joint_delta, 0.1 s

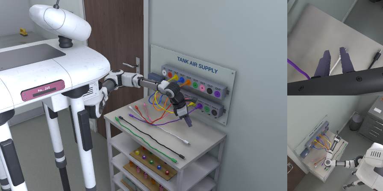R joints -39 87 87 120 -73 -72 -37, 706 -221 130, 33 -32 -89, -72 -70 -1, 22. Torso joints 658. Base. Camera -256 -932 924, 59 66 -47, 75 -66 0

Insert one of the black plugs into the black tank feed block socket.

R491480511527491527580500
